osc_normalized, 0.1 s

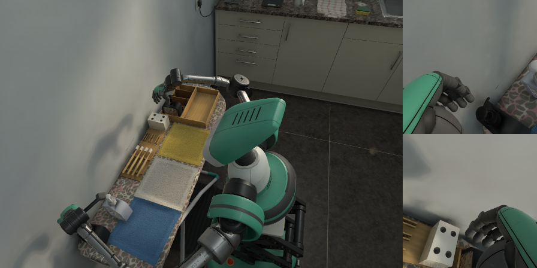R 586 -335 977, 0 0 -100, 97 -22 0, 51, tips 15 14 124, 21 80 125, 4 80 125, -12 80 121, -27 83 109. L 620 340 978, 1 0 -100, -94 35 -1, 54, tips 15 -12 125, 21 -81 125, 4 -81 125, -12 -82 122, -28 -84 109. Base. Camera 48 550 1903, 23 -61 -76, -95 -30 -5

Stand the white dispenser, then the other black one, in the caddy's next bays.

[-0.004, 0.137, 0.003, -0.002, -0.001, 0.046, -0.07, 0.000, 0.000, 0.000, 0.000, 0.000, 0.000, 0.000, 0.000, 0.000, 0.000, 0.000, 0.000, 0.000, 0.000, 0.000, 0.023, -0.011, -0.028, 0.000, 0.000, 0.000, -0.12, 0.000, 0.000, 0.000, 0.000, 0.000, 0.000, 0.000, 0.000, 0.000, 0.000, 0.000, 0.000, 0.000, 0.000, 0.000, 0.000, 0.000, 0.000]
